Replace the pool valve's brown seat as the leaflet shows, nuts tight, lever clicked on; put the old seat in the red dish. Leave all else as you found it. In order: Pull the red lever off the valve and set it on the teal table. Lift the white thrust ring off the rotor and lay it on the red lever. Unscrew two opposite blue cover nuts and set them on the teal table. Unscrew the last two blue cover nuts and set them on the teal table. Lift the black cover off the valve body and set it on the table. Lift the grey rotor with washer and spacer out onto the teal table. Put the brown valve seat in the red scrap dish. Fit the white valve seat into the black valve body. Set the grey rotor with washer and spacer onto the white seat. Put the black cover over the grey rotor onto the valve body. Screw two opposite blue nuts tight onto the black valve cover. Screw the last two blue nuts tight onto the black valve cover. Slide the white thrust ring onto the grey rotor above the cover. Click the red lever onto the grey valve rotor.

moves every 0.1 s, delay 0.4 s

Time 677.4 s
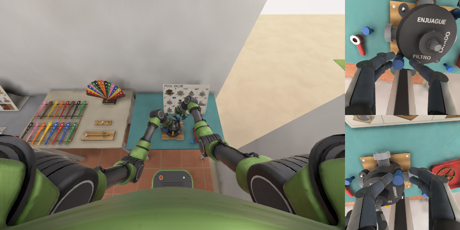C560 R516725372504600500600496501033t500473646i512522647m488522646e547645289 L489725346496600499600504500030t500523645i512478647m488473647e451655264 E500560

R493499477 L496500477m500499500
R499500476t500498500m500492498 L498501474t500497500
R507499479m500490498 L503501477t500493499
R513500483m500492498 L510501484t500491499
R519500491i500493499m500498500 L517500493t500491498
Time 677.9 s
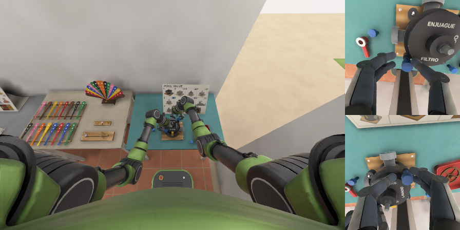C560 R509725370505600501600495501031t500478645i512522647m488530648e544645289 L483724344496600500600504501033t500528646i512478646m488478647e448655261 E500560

R521500500i500494499m500501501 L520500501
R516500509i500498500m500502501 L518500509t500501500
R509500516 L513500515
R504500520i500501500 L507500520i500503500
R503499524t500503500 L502499522i500507499
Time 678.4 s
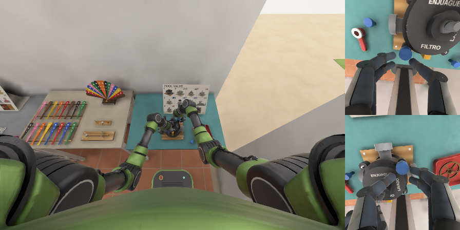C560 R514724365504600501600496501028t500477645i512523647m488520646e547649282 L487725339496600500600504500027t500522645i512478646m488477646e448656256 E500560

R498500520t500507499 L493500518i500509498
R491501513t500509499 L487499514i500507498
R483500505t500509499 L481499506i500502500m500507499
R479499497 L479499498i500499500
R481497490t500499500 L484499489i500498501m500502500
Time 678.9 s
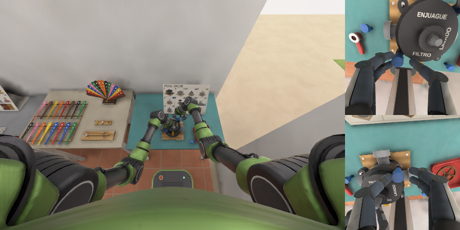C560 R516725371504600500600496501035t500470646i512522647m488522647e547646288 L490725344495600499600505500032t500523645i512475647m488472647e450655263 E500560

R487498482 L492499483
R493499477 L496499478m500499500
R499500475m500492498 L498500474
R507499479m500490498 L503501477t500493499
R513500483m500492498 L510501484t500490498
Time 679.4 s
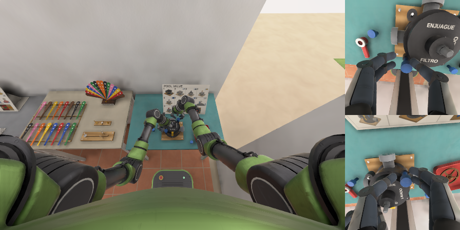C560 R510725371504600501600496501030t500478645i512522647m488527648e544644290 L483725345496600500600504500030t500525646i512478646m488478646e448655262 E500560

R519500492i500493499m500498500 L517501492t500490498
R521500500i500494499m500501500 L520500500t500495499
R516500509i500498500 L518500509t500501500
R508500515i500501500m500502500 L513500516
R504499520 L507499521t500503501
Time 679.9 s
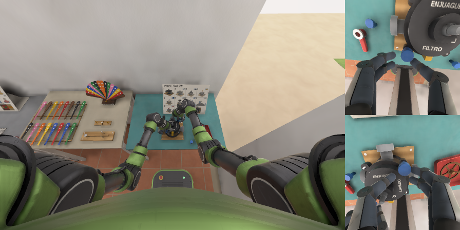C560 R512725365504600501600496501029t500477646i512525647m488520646e545648283 L485725338496600500600504500029t500523645i512478647m488477647e447656256 E500560

R503499524i500501500 L501499522i500507498
R498500521t500506499 L493500518i500509498
R492501513t500509498 L488499513i500507498
R489500498t500509498 L491499499i500501500m500506499
R489499486t500505499 L496499487m500506499
